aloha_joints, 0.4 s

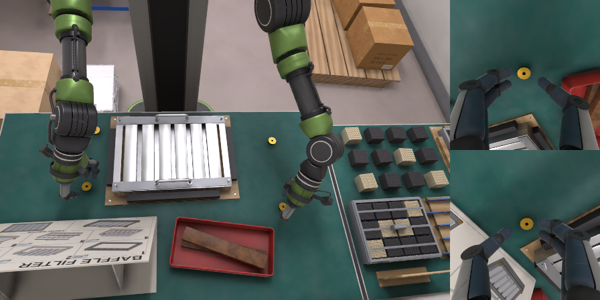R joints -3 -6 81 -30 -44 -131, 464 -236 39, 0 0 -100, -87 49 0, 42, tips 0 -30 146, 12 29 147, -12 29 147. L joints 18 12 60 39 -50 112, 548 320 40, 0 0 -100, 87 -50 0, 42, tips 0 30 145, 12 -29 146, -12 -30 147. Torso joints 829. Base. Camera 787 3 877, -44 16 -88, 9 99 14
[0.321, 0.203, 1.054, 0.681, -0.868, 1.954, 0.33, 0.000, 0.030, 0.145, 0.012, -0.029, 0.146, -0.012, -0.030, 0.147, -0.058, -0.102, 1.411, -0.522, -0.762, -2.286, 0.34, 0.000, -0.030, 0.146, 0.012, 0.029, 0.147, -0.012, 0.029, 0.147, 0.829, 0.000, 0.000, 0.000]

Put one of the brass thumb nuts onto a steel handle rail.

[0.320, 0.240, 0.935, 0.727, -0.803, 1.888, 0.33, 0.000, 0.030, 0.145, 0.012, -0.030, 0.146, -0.012, -0.030, 0.147, -0.059, -0.079, 1.324, -0.559, -0.708, -2.237, 0.34, 0.000, -0.030, 0.146, 0.012, 0.029, 0.146, -0.012, 0.030, 0.147, 0.829, 0.000, 0.000, 0.000]
